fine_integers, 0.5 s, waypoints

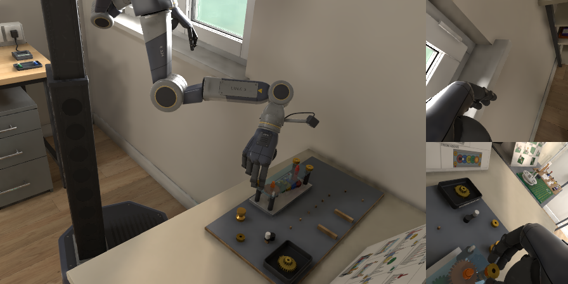R 307 -524 91, 0 -1 -100, -75 -66 0, 17, tips 13 30 124, 24 63 125, 6 62 125, -10 40 63, -21 39 57. L 315 177 253, -16 6 -98, -92 34 17, 96, tips 15 12 123, 21 -106 124, 4 -106 125, -13 -107 122, -28 -104 102. Base. Camera -163 -1142 671, 39 76 -53, 91 -41 8
30730,-52367,9098,28537,-13000,13,1709,1265,3012,12413,2378,6283,12491,596,6160,12451,-1003,4007,6305,-2116,3913,5676,31527,17740,25256,17382,-24843,-2173,9600,1504,1206,12306,2109,-10569,12422,400,-10623,12529,-1253,-10687,12155,-2813,-10438,10221,0,0,0

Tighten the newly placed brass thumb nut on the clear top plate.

30656,-52577,9323,31373,2206,72,2040,1377,2973,12400,2396,6498,12483,602,6389,12443,-1038,3994,6258,-2004,3862,5623,31432,17778,25270,17384,-24848,-2174,9600,1504,1206,12306,2109,-10569,12422,400,-10623,12529,-1253,-10687,12156,-2813,-10438,10221,12,-3,1
